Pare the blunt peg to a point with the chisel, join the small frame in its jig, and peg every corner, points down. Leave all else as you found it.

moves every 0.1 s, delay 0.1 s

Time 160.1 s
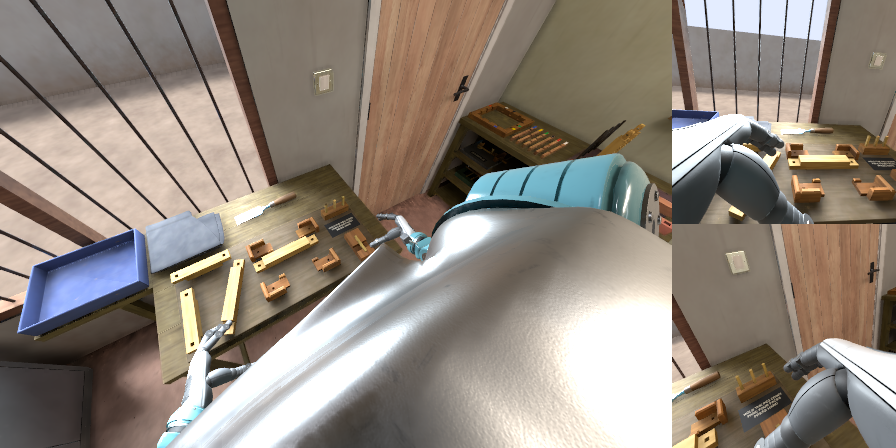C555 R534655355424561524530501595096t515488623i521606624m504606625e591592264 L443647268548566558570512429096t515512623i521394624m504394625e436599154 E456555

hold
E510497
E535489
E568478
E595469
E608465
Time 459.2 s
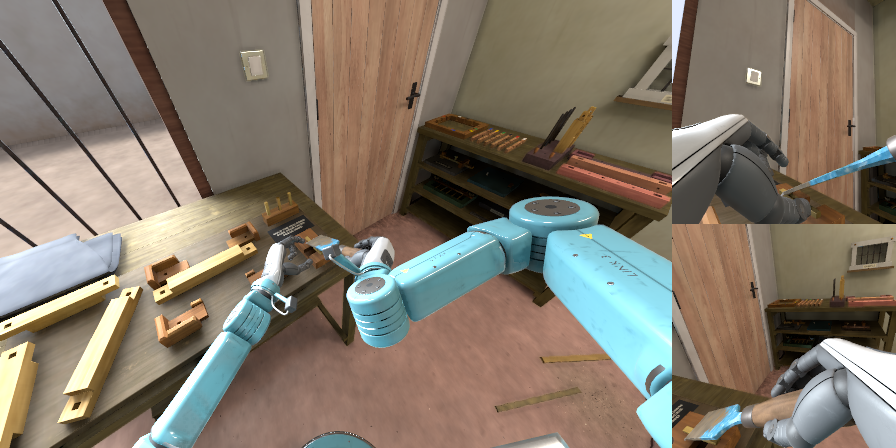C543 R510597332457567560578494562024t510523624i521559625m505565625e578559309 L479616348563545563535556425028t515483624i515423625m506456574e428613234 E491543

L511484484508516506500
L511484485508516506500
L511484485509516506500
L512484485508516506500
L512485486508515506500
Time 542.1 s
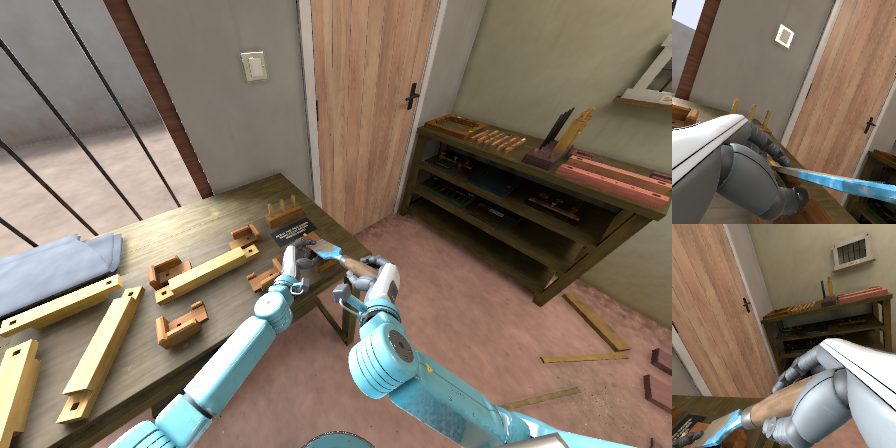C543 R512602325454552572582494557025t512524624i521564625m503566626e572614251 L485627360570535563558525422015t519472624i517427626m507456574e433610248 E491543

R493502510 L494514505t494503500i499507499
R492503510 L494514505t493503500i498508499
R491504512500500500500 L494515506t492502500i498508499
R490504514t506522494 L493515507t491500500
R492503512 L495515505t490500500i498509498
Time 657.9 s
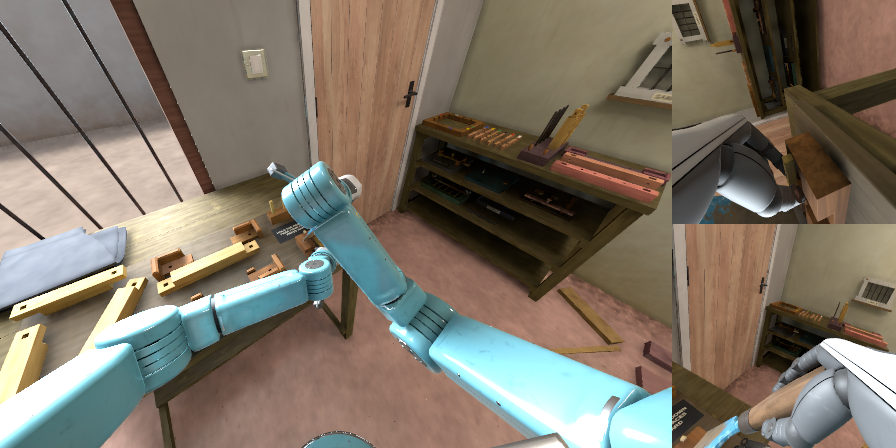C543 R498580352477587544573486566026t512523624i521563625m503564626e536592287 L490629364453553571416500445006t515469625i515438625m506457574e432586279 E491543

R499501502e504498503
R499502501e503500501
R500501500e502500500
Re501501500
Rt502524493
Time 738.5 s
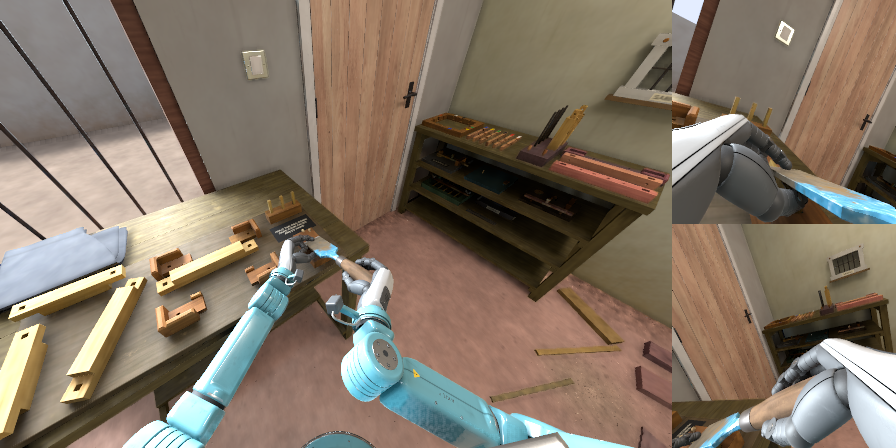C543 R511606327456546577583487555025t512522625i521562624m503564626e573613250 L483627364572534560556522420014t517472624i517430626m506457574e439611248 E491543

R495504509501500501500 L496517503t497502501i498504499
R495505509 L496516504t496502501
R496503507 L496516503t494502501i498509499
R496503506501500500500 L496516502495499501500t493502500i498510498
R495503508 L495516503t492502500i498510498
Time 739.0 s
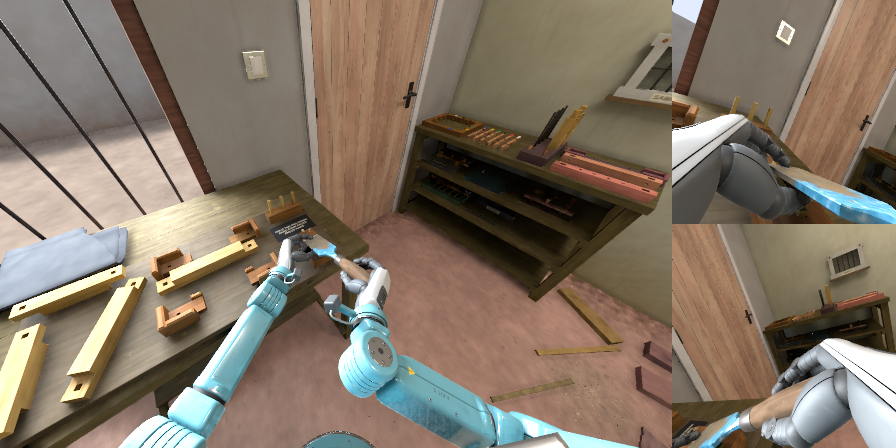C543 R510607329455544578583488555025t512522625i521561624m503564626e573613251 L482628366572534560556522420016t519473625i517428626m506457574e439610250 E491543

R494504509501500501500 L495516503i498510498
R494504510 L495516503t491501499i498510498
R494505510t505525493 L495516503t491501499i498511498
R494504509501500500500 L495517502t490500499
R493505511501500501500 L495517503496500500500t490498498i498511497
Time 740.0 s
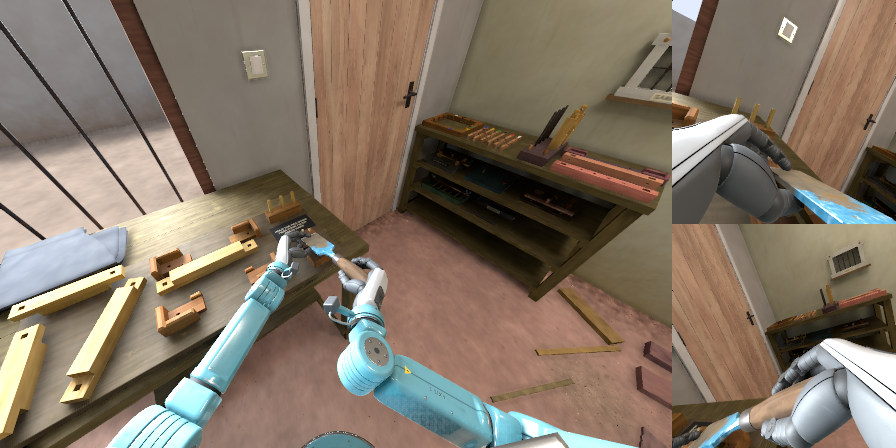C543 R509609330454542579583488555025t512522625i521561624m503564625e573613250 L480627368572535560556522420011t516470623i516432625m506456572e437609252 E491543

R503496496499501499500 L502497496500500502500t501491498i501514496m500500497
R504493495498500498500 L504498493501500501500t502496499i501509498m500500497
R504493494497500497500 L505499493501500501500t503499500i500503499m500500497
R504493495 L505500493t502501500i499499500m500500497
R503493495498501498500t501525493 L505500493501500501500t502502501i499498501m500500497
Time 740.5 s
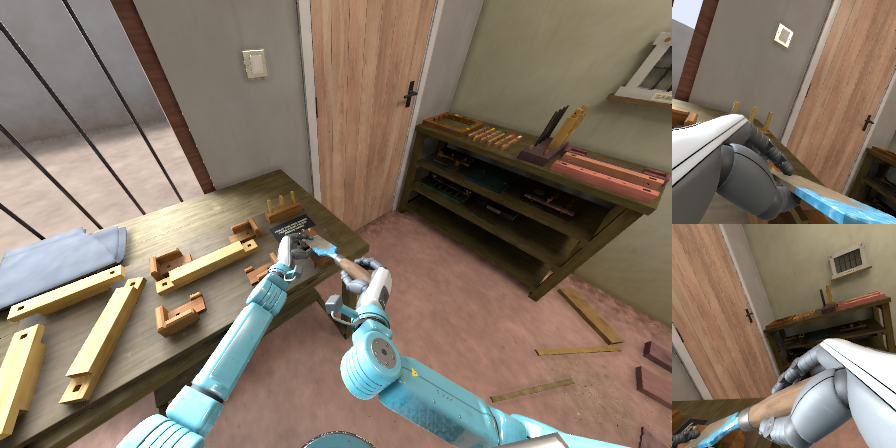C543 R510607328455546577582488555025t514522625i521562625m503563625e573613249 L482626365570536561556525421004t515467623i517439624m506456567e438610249 E491543

R503493495498501498500 L505500493t501502501i499497501m500499499
R502497497e501500502 L503504495498500499500i499499501m500500501
R500502500501501500500 L500508498496500497500m500500503
R498504503502500501500 L499511499496500497500m500500504
R497504504 L498514499
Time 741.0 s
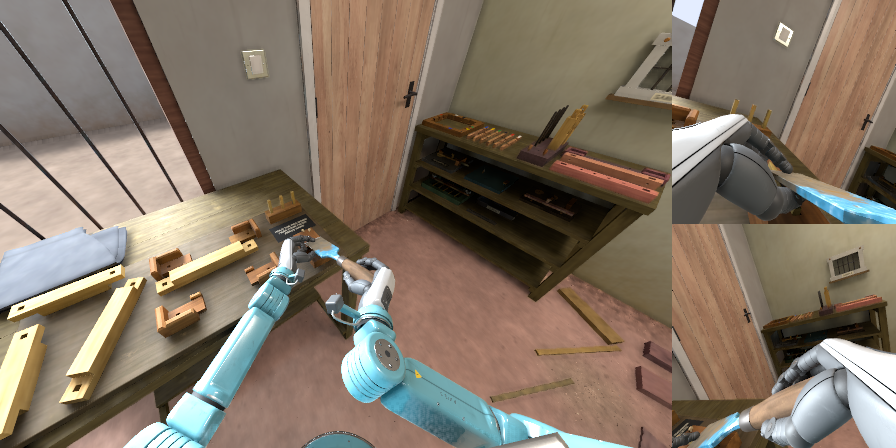C543 R511605327457547577583487555025t512522624i521562625m503564626e573613250 L483626363571535561556523421009t515470624i516435626m507456568e439611247 E491543

R497503506501500501500 L498517500497500500500t500501500m500500503
R496503507 L498519500t500504500i499500499m500500505
R496503507501500501500 L497519501
R495504507 L496518502t499505501
R494505509501500501500 L495517504
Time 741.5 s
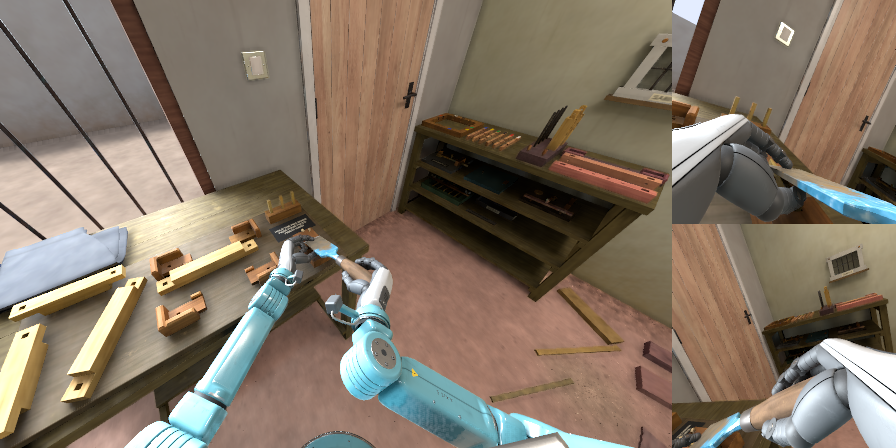C543 R510606328456545578583487554025t511523624i521561624m503564626e573613251 L483627364572534560556523420012t517470623i518430626m507456574e440611249 E491543

R494505510 L495516504t497505501i497503499
R494505510501500501500t505524493 L495516504495499500500t495505501i496505499
R496503506 L496515502t493504501
R496504506501500501500 L495516502i497509498
R495504508 L495517503t493503500i497510498
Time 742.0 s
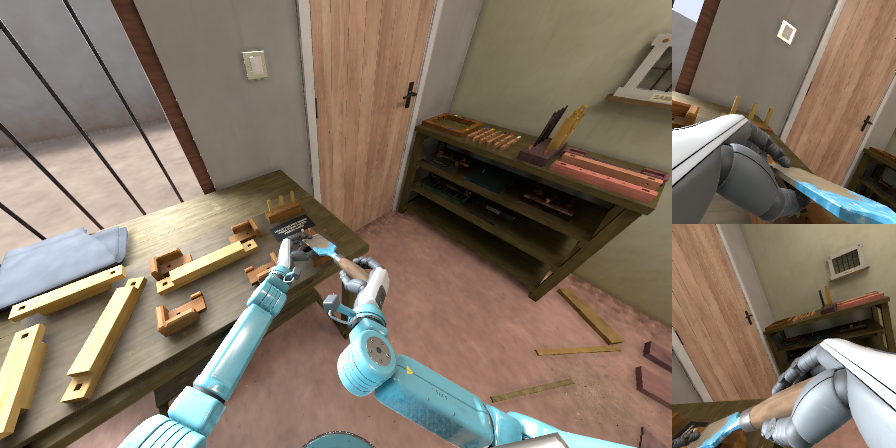C543 R509608330456544578583487554025t512522624i521561624m503564626e572614251 L481627366572534560556522420017t518474625i517428626m507456574e439610250 E491543

R494504509501500501500 L494517504t492502500i497510498
R493504510 L494517504495499501500t492500499i497510498
R493505511501500501500 L494518504t491499499i497509498
R494504509 L495518502t491498499i497510498
R496504508 Li498511498
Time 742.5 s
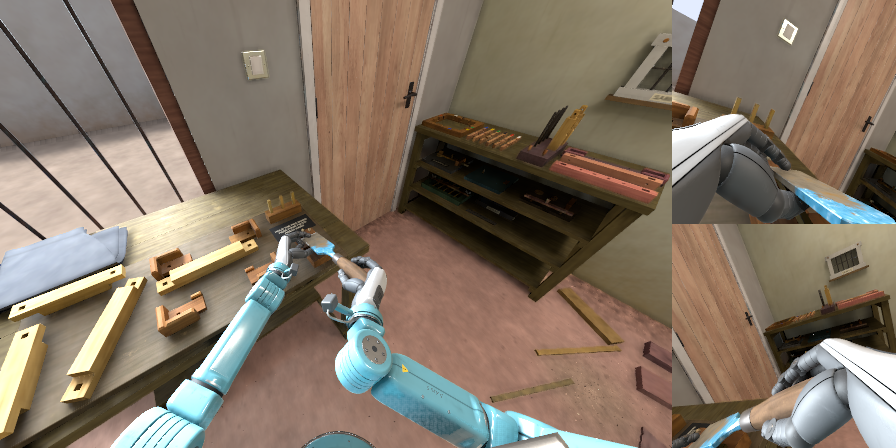C543 R508609331455542579583488554025t512522624i521561624m503564625e571614251 L480627368573533560556521420018t517476625i515430626m507456574e438609252 E491543

Lt492498499
L497519500t492498499
Li499511497
Li499511497
hold
R495502507 Lt492499499i499512497
hold
Li500512497
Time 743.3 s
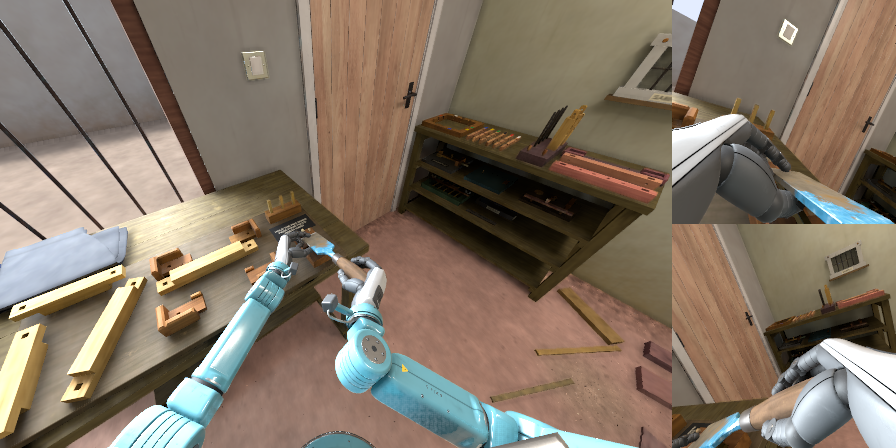C543 R508609331455542579583488554025t512522624i521561624m503564625e571614251 L480627369573533560556521420014t515473624i514432626m507456574e438609253 E491543

hold
hold
Lt493501500
hold
Lt493502500i500513497
hold
hold
Li500513496
Lt493503500
hold
Li501514496
hold
Lt493503500
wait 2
Lt492504500
hold
R498501505500499500500 L499514498496499502500i500514496
R499500503 L499509499497499503500i500515496
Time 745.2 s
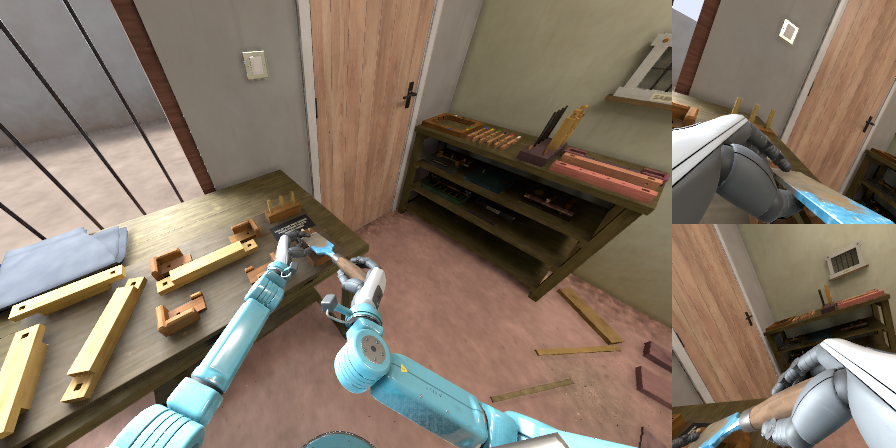C543 R508609331455542579583488554025t512522624i521561624m503564625e571614251 L480627369572534560557521420014t515473624i515432625m507456574e438609253 E491543

R501499501500500499500 L499504500499500503500
R501498499499500499500 L500500499500500503500i501513497
R502496497498500499500 L502500496t493502500
R504494495498500498500 L504501494500500502500t495501500i500505498
R504493494498500498500e503499502 L505502493i499501499
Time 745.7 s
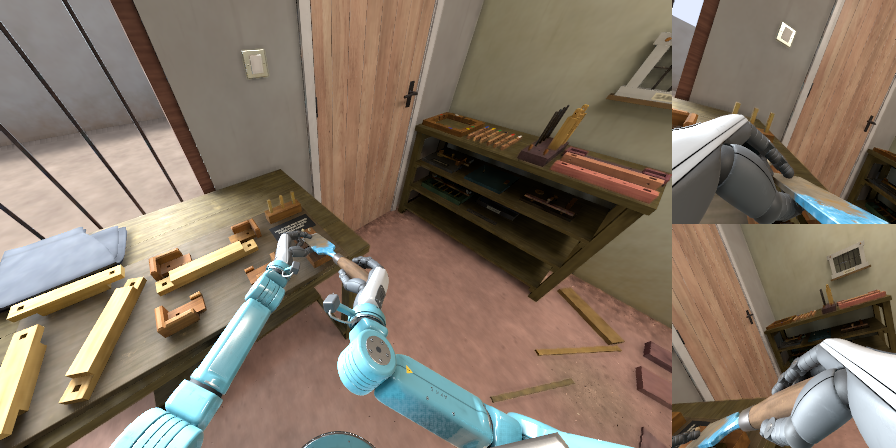C543 R509608329455544578583488555025t513522624i521562624m503564625e572613250 L480625367571536561556524421011t512475624i516443623m507456574e438609251 E491543

R504493495498500498500 L506503492501500501500t497501500i498498500
R504493495498500498500 L506503492501500501500t499500500i498495501
R503494495498500498500 L505503493i497494502
R502498497 L503506495498500500500t500501501i498493502
R500502500501500501500 L501509498496500498500i498494502
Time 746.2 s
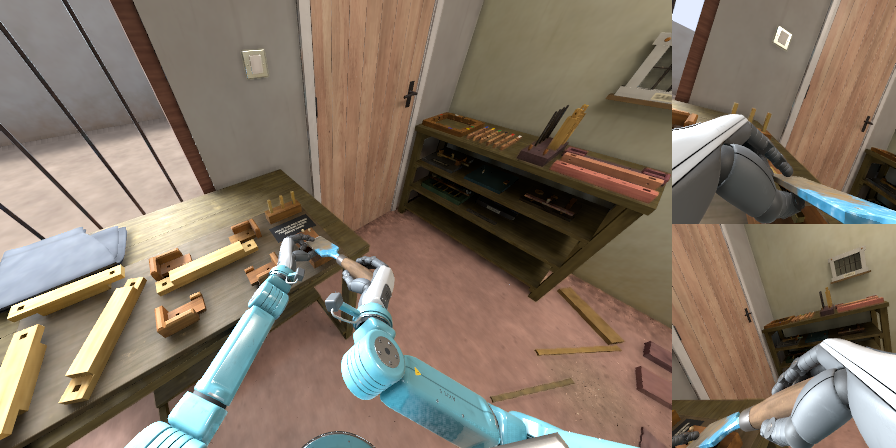C543 R511605327457548576582487555025t513522624i521562624m503564625e573613250 L483625364570536561556525421011t512474624i515439624m507456574e440610247 E491543

R498504503 L499512499496500498500t500502501i498495501
R497503504501500502500 L498516500i498496500
R496502505t502524493 L497520500t499502500
R496503506501499501500 L497522500497500500500
R496504507501499501500 L496522501t497502499
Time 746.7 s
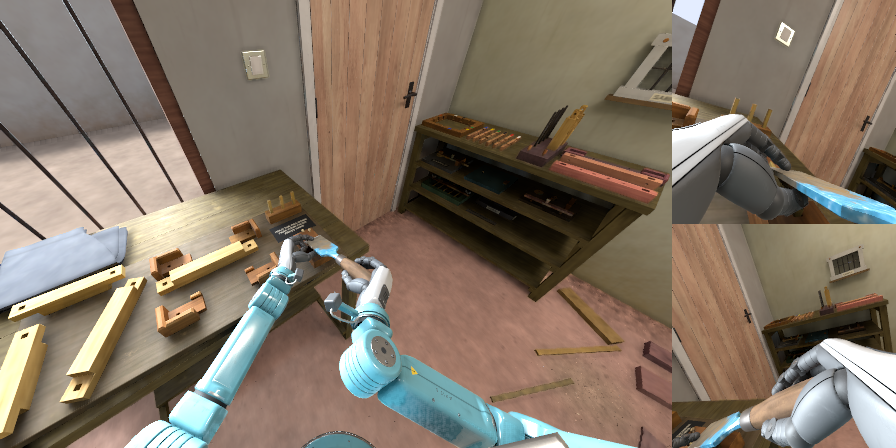C543 R510606328456546577583487555025t512522624i521561624m503564625e572614251 L483627365572534561556523421015t517473625i516430626m507456574e440610249 E491543

R495504508 L495520503495499501500
R494505509501500501500 L495520504t495502499i497504499
R494505510 L494519504t494501500
R493506511501499501500t506525493 L494519504495499501500t493500500i497505500
R492507512 L494519505t492499500
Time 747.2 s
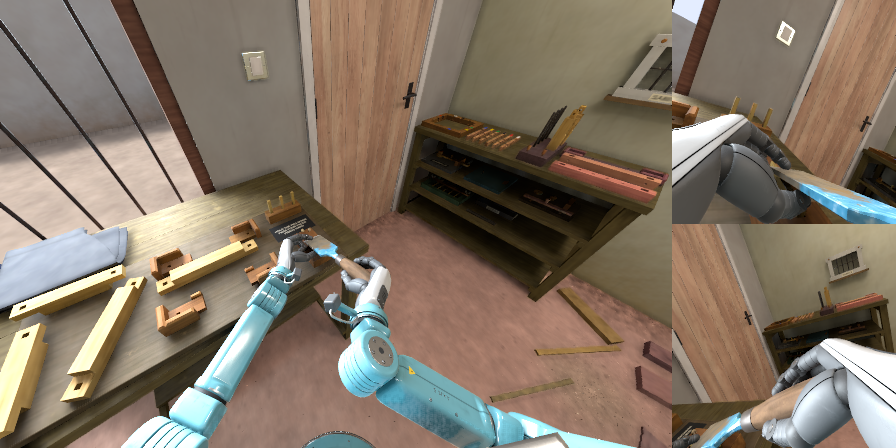C543 R510607329456545578583487554025t511522624i521561624m503564625e572614251 L481627366572534560556522420018t519475624i516428626m507456574e440610250 E491543

R494505509501500501500 L495519503i497509499
R496503506501500502500 L496518501495499501500t491500499i498512498
R496504507501499502500 L496518503t490500499i498513497
R495504508501499501500 L495519503t490500499i498513497
R494505510 L495519503t489498499i498513497
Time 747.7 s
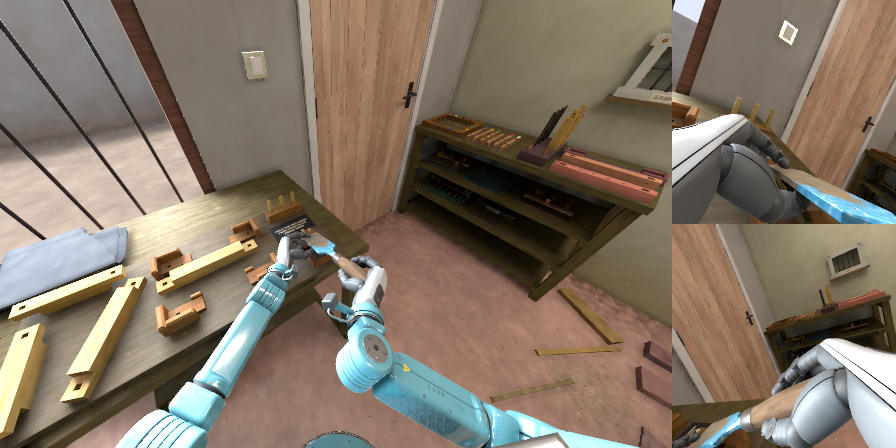C543 R508608331455542579583488554025t512522624i521561624m503564625e571614252 L480627368572533561557522421019t518476624i515428626m507456574e439609252 E491543

R494505510501499501500 L495518503i499513497
R496503508 L496514502t489498499i499513497
R497502505500500500500 L497509502497499502500t489498499
R499500502499500500500 L498503501498499503500i500512497
R500499500 L499499500500500503500t490497499i500511497
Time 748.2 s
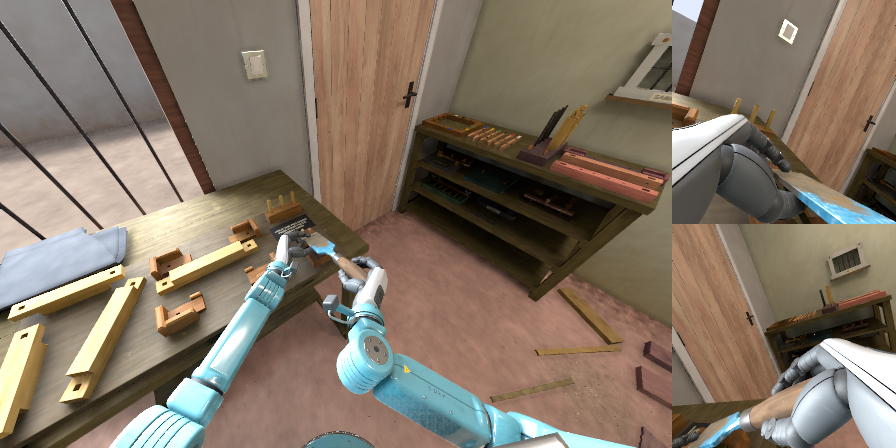C543 R508609331455542579583487554025t513522624i521561624m503564625e572613250 L480626369572535561557522421015t516475624i515433625m507456574e438609252 E491543

R503496497499500499500e504499502 L502499497t490497499
R504494495498500498500 L503501494501500502500
R504493494497500498500 L504502492501499502500t495498499i498500500
R504493494498500498500 L504502492i497498500
R503493495498500498500t502525493m501492497 L505502492501500502500t498503500i497496501
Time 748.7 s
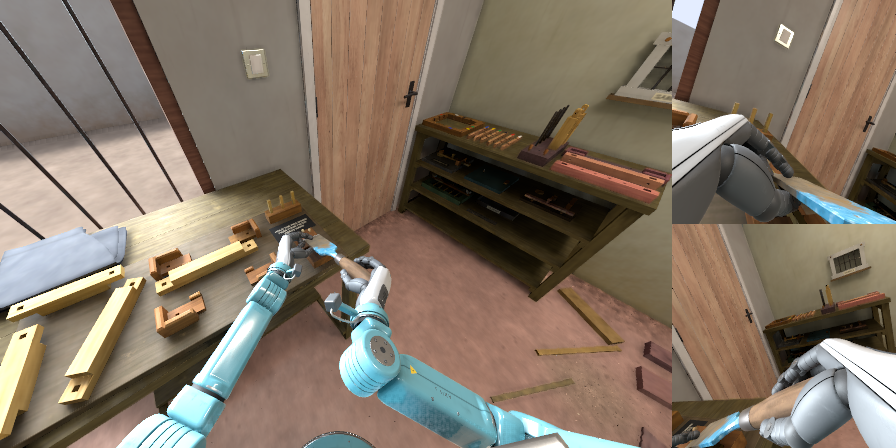C543 R510606328456546577583488555025t514522624i521562624m503563625e573613250 L481625366570536562556525421005t510469623i516441623m507456574e439610249 E491543

R503494495498500498500 L504502493t499504500i497495501
R502498497499500500500 L503506495498500499500t501506501i499494501e497501498
R500502499501500501500 L501509498496500497500t501507501i499495501
R499503502 L499512499496500498500t501508502i500496501
R498503504501500501500 L499514499t500508502
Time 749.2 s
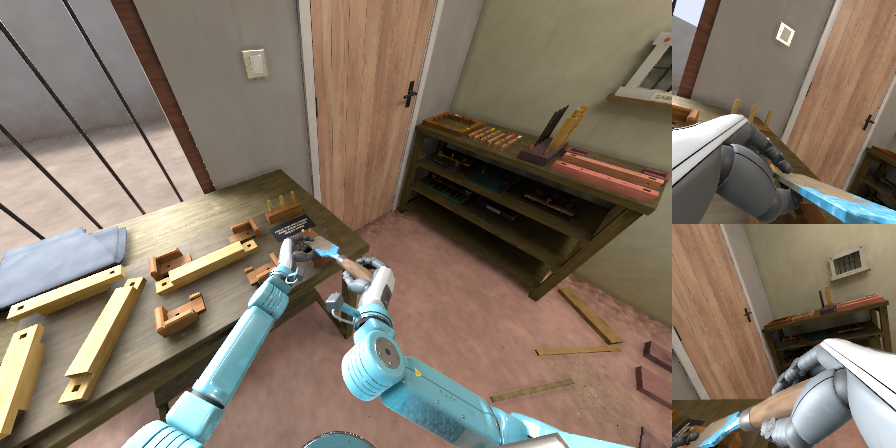C543 R511605327456547576582487555025t513522624i521561624m504564625e573613250 L483626364571535561557522421010t513470623i515434625m507456574e439610248 E491543

R498502504 L499514499498500500500t499508502
Li499499500
Lt497508501i498500500
hold
Lt495507501i498501500
R498501503 L499514499i498502500
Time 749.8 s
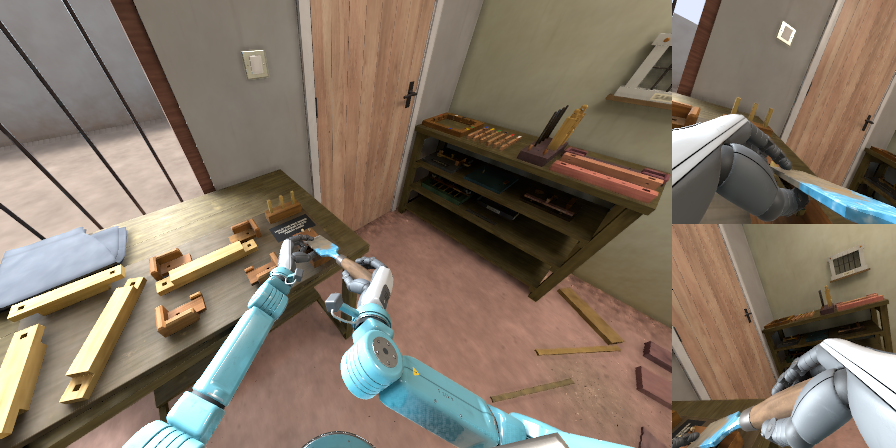C543 R511606328456547577583487555025t512522624i521561624m504564625e573613250 L482627364572534561557522421015t517474625i517431626m507456574e439610248 E491543

R497502505501500501500 L499517500t494506500i497503499
R496502506 L498520500
R496503507501499501500 L497520501496500501500t493506500i497504499
R495504508 L496519503t492505500i497505499
R495505509501500501500 L495519504495499501500
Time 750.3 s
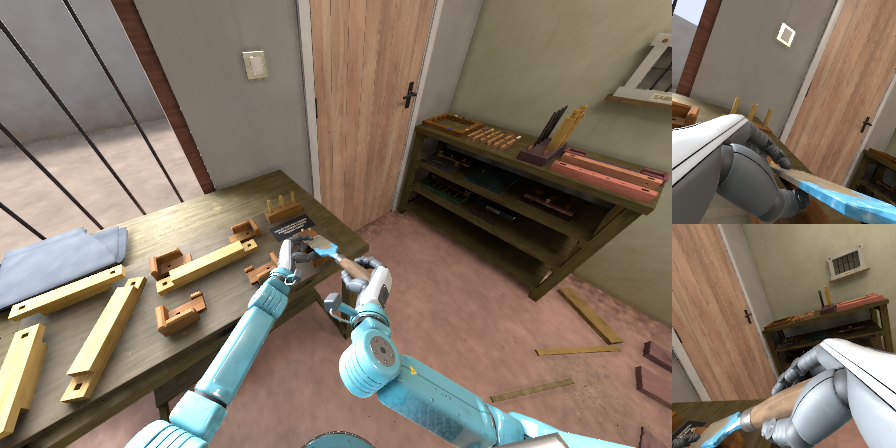C543 R510606329456546577583487555025t512522624i521561624m504564625e572614251 L482627365572533561556523421016t518475624i516430626m507456574e440610249 E491543

R494505509501500501500 L495519503t491504500i497506499
R495504507501500501500 L496519502t490503500
R495504509501499501500 L495519503t490502500i497508498
R494505510501499501500 L495520504495499501500t489501500i497508498
R494506511 L494520505t489499499
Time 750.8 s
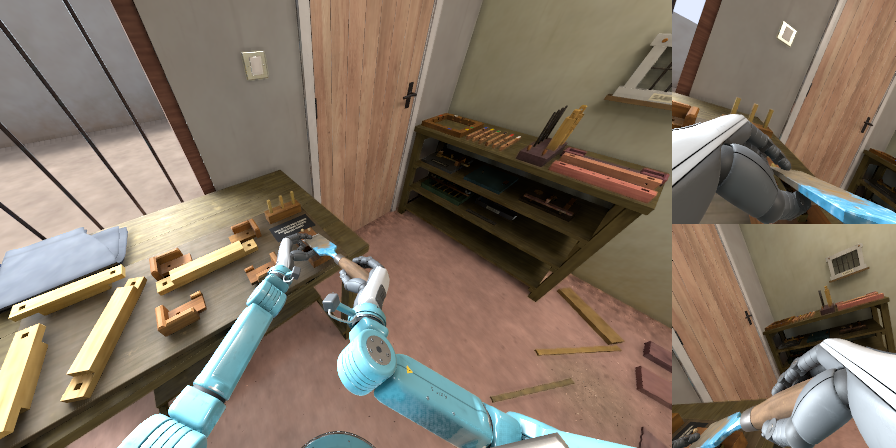C543 R509607330455544578583487554025t511522624i521561624m504564625e572614251 L481627367572533561556522421019t518478625i515431626m507456574e439610251 E491543

R493506512501500501500 L494520504t489498499i498508498
R494504510501500502500 L495520502t488497498
R493505511 L494520503t489497498i498508498
R493505510501499501500 L494518503
R496503507501499500500 L495513502496499502500t490496498i499508498
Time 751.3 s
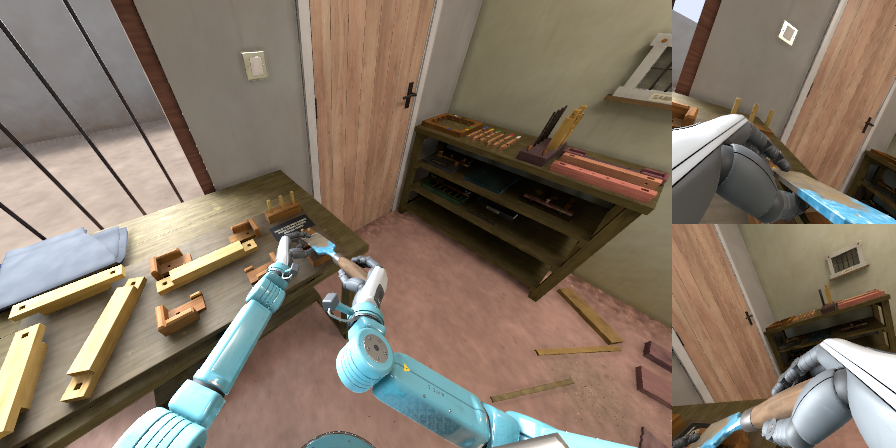C543 R508608331455542579583488554025t511522624i521561624m504564625e571614252 L480627369572533561557522421018t516477625i515432625m507456574e438609253 E491543

R498502505 L496507502497499503500
R499500502500500500500 L497502502499500504500t490494499i499508499
R501498499499500499500e502498502 L499499499500500503500
R502495497498500499500 L501499496501499502500t491494499
R503493495498500498500 L502500494501499502500i498502499
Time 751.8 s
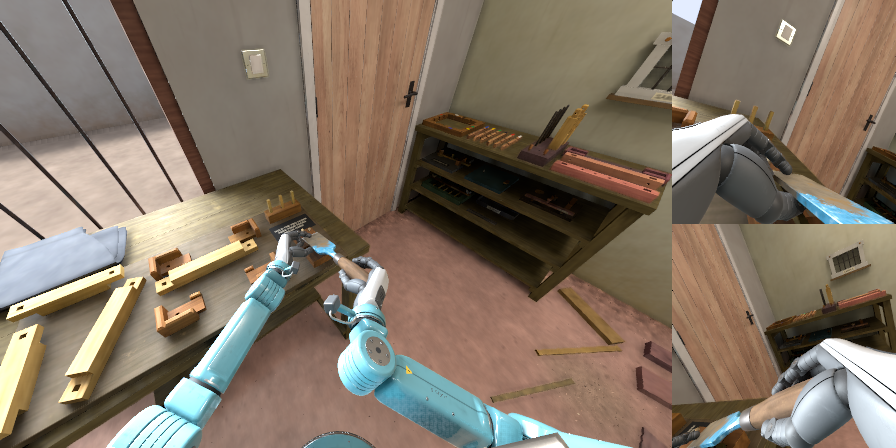C543 R509608330455543578583488555025t513522624i521561624m504564625e573613250 L480626368571536561556523420013t513475625i515437625m507456574e437609251 E491543

R504493494498500498500 L503501493501500502500t495497499i498498500
R504493494498500498500 L504502493t497499500i499495501
R504493495497500498500 L505502492501500501500t499502500i500494501
R503495496 L505503493500500501500t500504501
R501500498500500500500 L503507496497500499500t500505501
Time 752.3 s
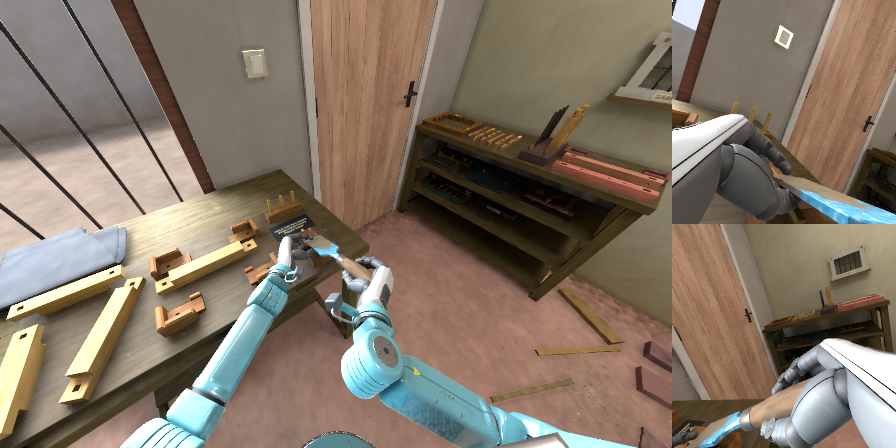C543 R511605327456548576582487555025t513522624i521561624m504564625e573613250 L482625365570536562556525421008t510468623i515435625m507456574e440610248 E491543

R499503501502500501500 L500510499496500497500t501506501
R498504503 L498513500t500506501
R497503505501500501500 L498515500t498508501
R496503507501500501500 L498518500498500500500
R495504508501500501500 L498519500t496510501
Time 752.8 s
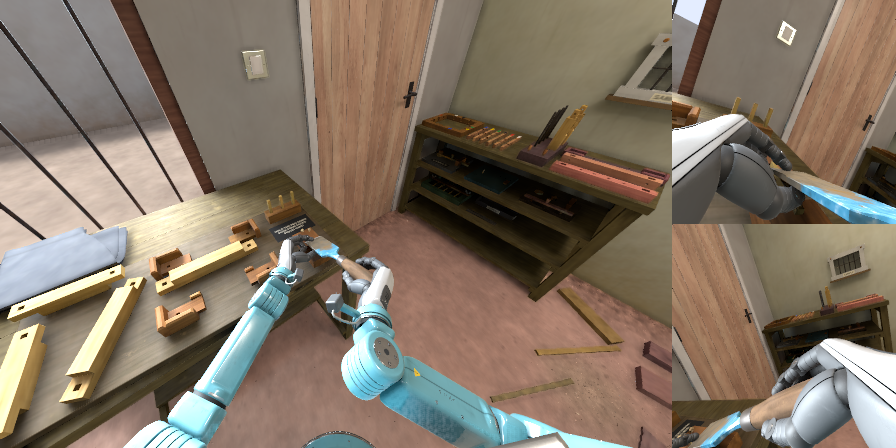C543 R511606328456547577582487555025t512522624i521561624m504564625e573613250 L482627364571535561557522421010t516469624i517432626m507456574e440610248 E491543

R495505509501500501500 L497518502496500501500t495511501
R495505509501500501500 L497518503t494511501i498503499
R495504507501500501500 L496517502t492509501i497506499
R494505509501500501500 L496517503t491508501
R494505510501499501500 L495517504i497506499
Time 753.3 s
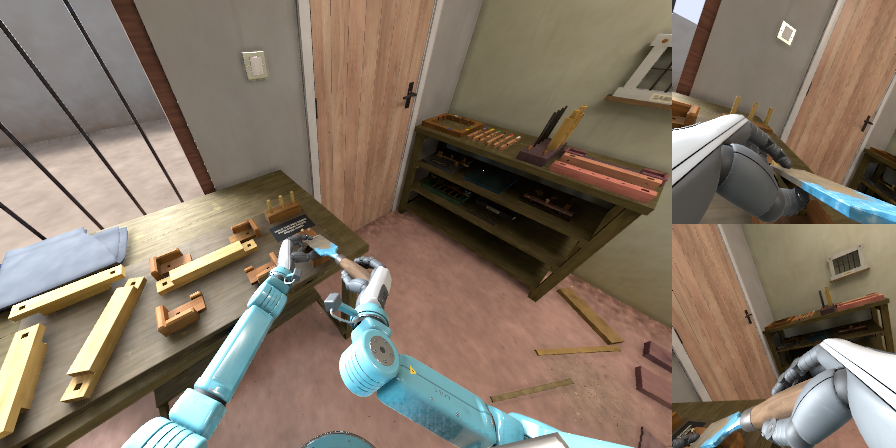C543 R510607329456545578583487555025t512522624i521561624m504564625e572614251 L481628366572534561556522420015t519473624i517430626m507456574e439610250 E491543

R494506511501499501500 L495518504495499501500t490507501
R494506511502500502500 L495518504t489505500i497507498
R493505511 L495518504
R493506511 L495518504t488501499i497508498
R493505511501500501500 L495519504496499501500t488499499i497509498
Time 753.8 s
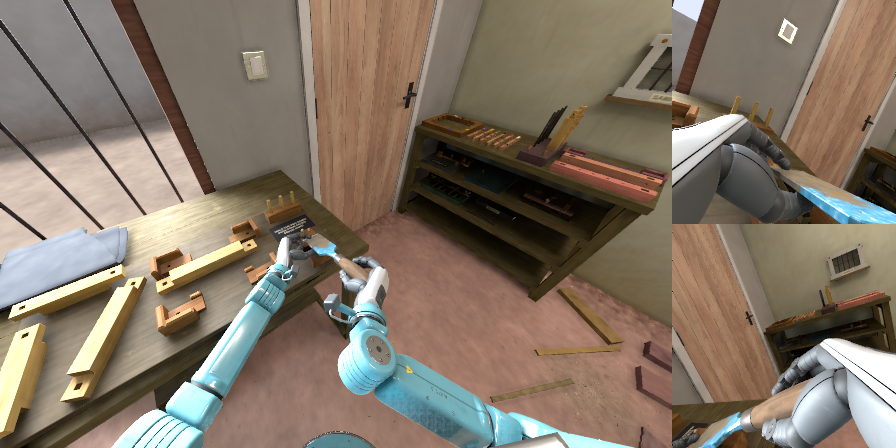C543 R509608331455543578583487555025t511522624i521561624m504564625e572614251 L480627367572534560556521420021t519479625i516429626m507456574e438609252 E491543

R493506511 L495519504t488497499i498509498
R493506512501500501500 L495519504t488495499i498509498
Lt489494499i499509498
R494503510 Lt489494498
Lt489494498i499510498
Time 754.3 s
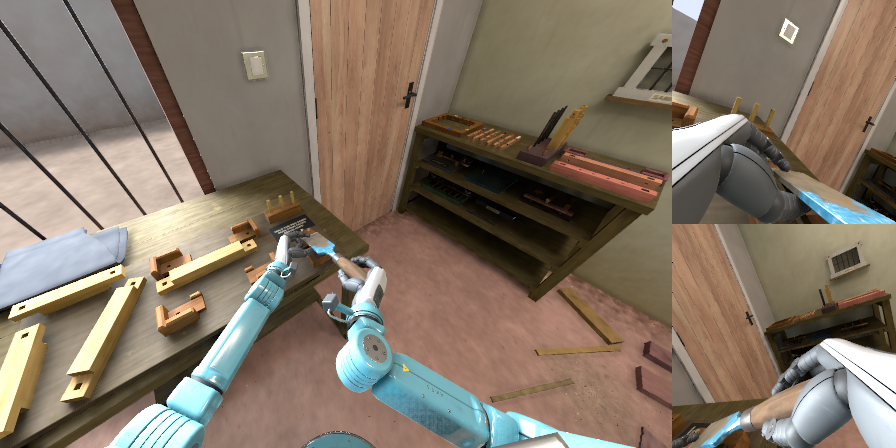C543 R508609331455542579583488554025t511522624i521561624m504564625e571614251 L479627369573533560557521420019t517478625i514431625m507456574e438608253 E491543

hold
Lt490497499
Li499511498
R496502508e500499507 L497517500496499502500i500512498
R498500506500499500500 L497512500497499502500i500512497
R500498504499498499500 L498506501498499503500i500512497
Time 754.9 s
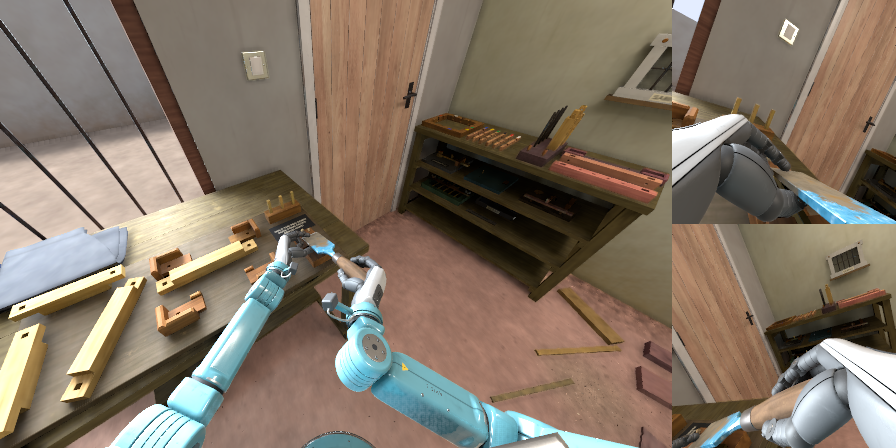C543 R508609332455542579583488554025t511522624i521561624m504564625e571614252 L479627369572533561557521421016t516474625i514431626m507456574e438609253 E491543

R501497501498498498500 L498500501499499503500t490497498i500512497
R502494499498499498500 L500497500500499503500t491497498
R503490498498499498500 L501497497
R504487498497498497500 L503498494501500502500t495498499i499502499
R504487498497496497500 L504498493502500502500t498499500i499494501
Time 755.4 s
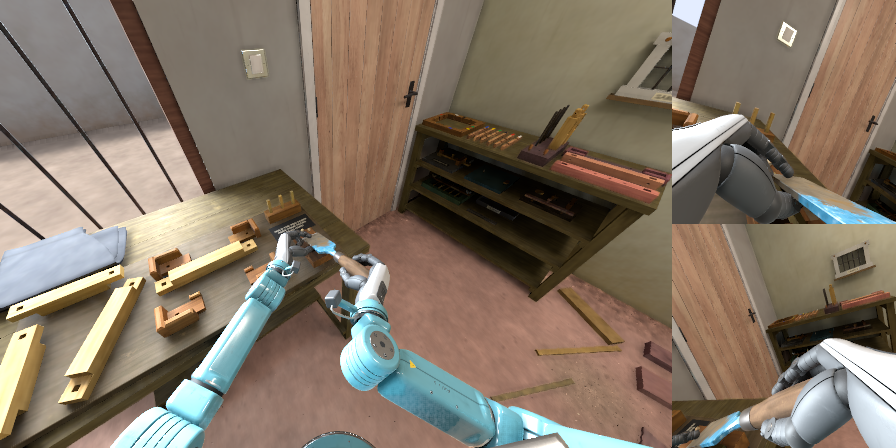C543 R509606330454546576581487557025t513522624i521561624m504564625e573613252 L480625368570536562557523421008t510472623i516442624m507456574e438609251 E491543

R505490497498496497500 L505499494502500502500t500501501i499491502
R505495496499496498500 L504500495t502502501i499492502
R505500497501497500500 L503501496t503503501
R505505499502498501500 L503502496t504502500
R504506500 L503502497t504502500i500499500
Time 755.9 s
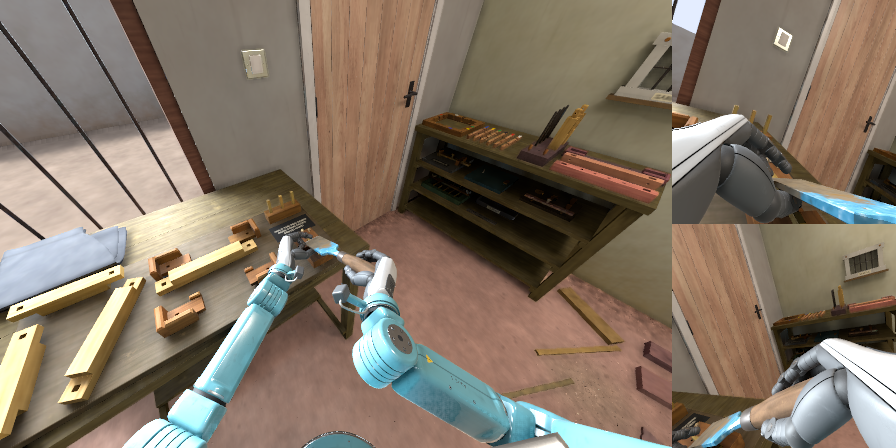C543 R512603329452550572577486562025t512522624i521561624m504564625e577612253 L482625365569536562557526422012t510472624i515434625m507456574e440610248 E491543

R502504500501500501500
Lt502501501
hold
Lt501500500
hold
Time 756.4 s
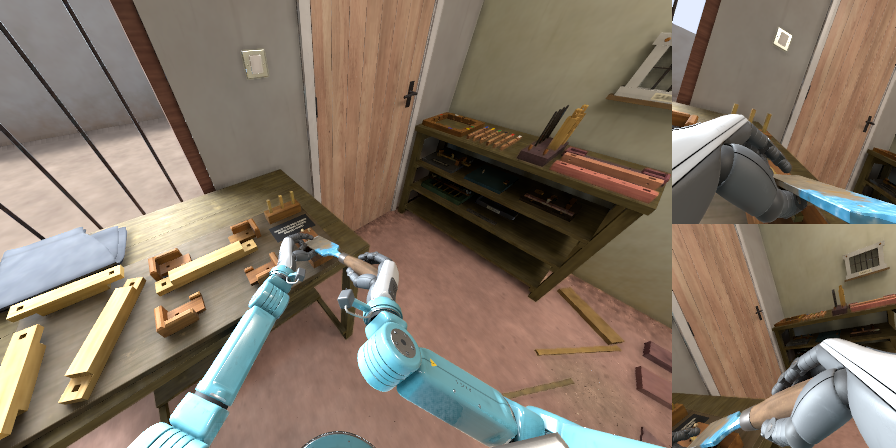C543 R513604329451549572577485562025t512522624i521561624m504564625e579612251 L482625364569536562556526422014t515474625i515433625m507456574e441611247 E491543

hold
R501501497500501502500 L500504498498501498500
R501503494500502503500 L500509496496501496500
R500503497501501502500 L498511496496501497500
R498502501501500501500 L498512498496500498500
R497502504 L498514499496500499500
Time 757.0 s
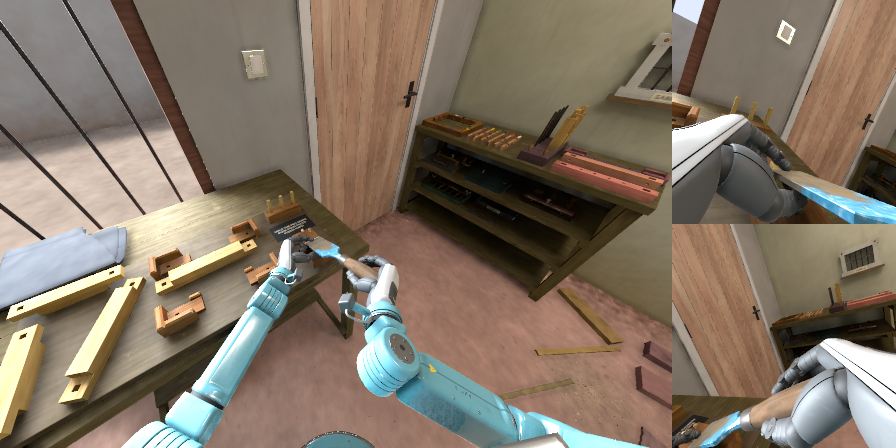C543 R513606328451547573578487561025t512522624i521561624m504564626e579612250 L482627364572535560556522420014t517473624i516432626m507456574e439611248 E491543

R496502505500500501500 L497517499
R496502507 L497520499496500500500t497502501
R495503508501500501500 L497523499494500499500i498503500
R494504509e497500507 L496523500t495503501i497505499
R493504510 L496522502t494504501i496506499
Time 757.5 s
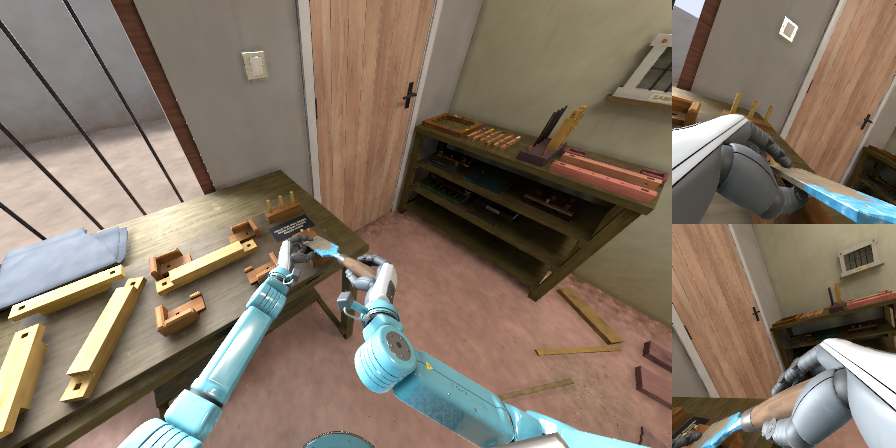C543 R512606330451546574579487560025t511522624i521561624m504564625e578612251 L482628365573533559556519420014t518471624i518429626m507456574e438610249 E491543

R494503510 L496522503i496508498
R495503508 L497521501t492504500i496511498
R494504510501500501500 L496522502t491504500i496511498
R493504511 L496522503t491503499i496512497
R492505511 L495523503t491502499i497512497
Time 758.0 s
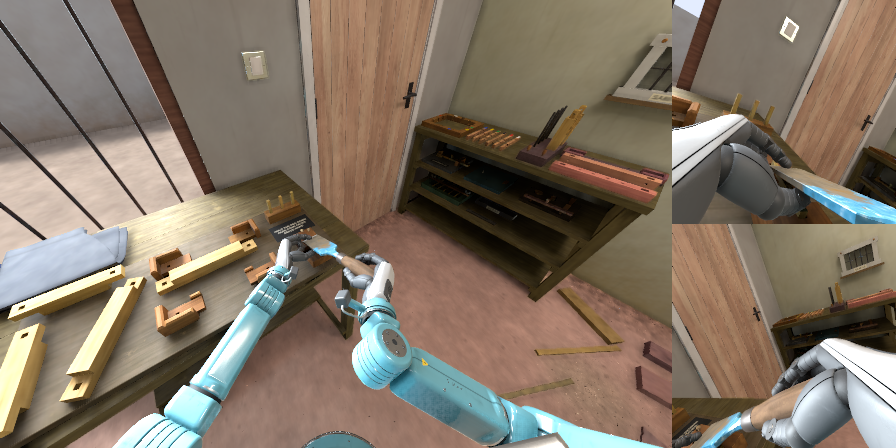C543 R511606331451545574579487560025t511522624i521561624m504563625e577612253 L481627366573533559556519420017t518475625i517429626m507456574e437610251 E491543

R491505513501500501500 L495523503t490501499i497511497
R490506514 L495524502i497511497
R492504512501500501500 L496523501
R494503509 L497523500t490500499i498516497
R493504511 L496524501t490500499i499517497
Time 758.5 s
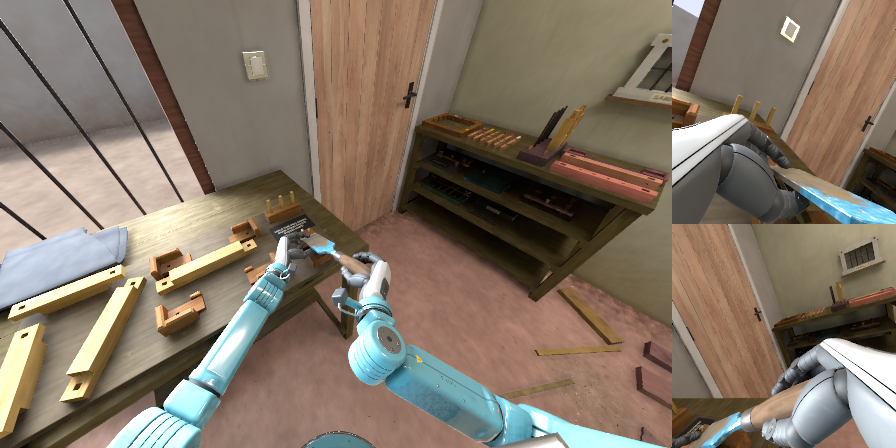C543 R510607333450544575579487560025t511522624i521561624m504564625e576612254 L479627368573533559556519420019t517476625i515427626m507456574e436609253 E491543

R492505512501500501500 L496524502493499501500t489499499i499518496
R492506513 L496524502t489497499
L496525501i500517496
Lt490496499i500517496
hold
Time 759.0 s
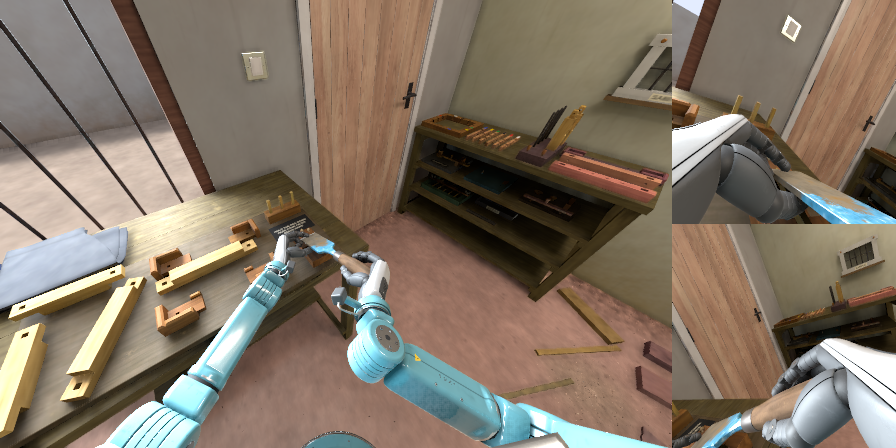C543 R509607334450543575579488560025t511522624i521560624m504563625e575612254 L478627369574533559557519420016t515475625i515431626m507456574e436608254 E491543

Lt490497498
Li501516495
Li501517495
Lt491500499
hold
Lt492502500
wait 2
Lt492503500i501518495
hold
Lt492504500
